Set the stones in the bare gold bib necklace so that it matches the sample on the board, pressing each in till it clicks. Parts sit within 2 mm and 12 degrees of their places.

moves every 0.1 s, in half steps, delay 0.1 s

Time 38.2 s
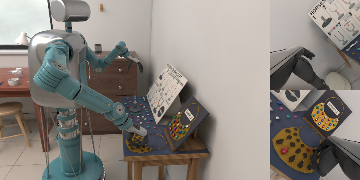C521 R505643434501600500600499506000t517538606i519552607m507544574e427551411 L499606621500600500400500492096t515512623i521394624m504394625e424601648

R496518499
R494524498
R494526498t501503501
R493526496499500504500
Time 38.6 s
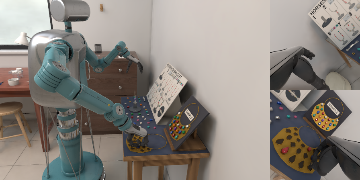C521 R505644435502600500600498506000t517540605i519552606m507544574e428552411 L499606622500600500400500492096t515512623i521394624m504394625e424601647

hold
hold
hold
R497510497t501492502i499510502
R501496498t501488504i498513502
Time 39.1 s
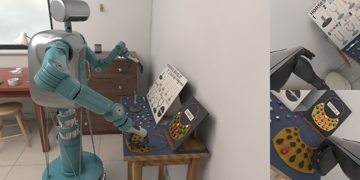C521 R505644435502600500600498506000t517540605i519553606m507544574e428552411 L499606622500600500400500492096t515512623i521394624m504394625e424602648

R502490501t501486504i498515502
R500484500t501490501i499508500
R500470500t500499499i500500499
R499454504t499503498i500496500
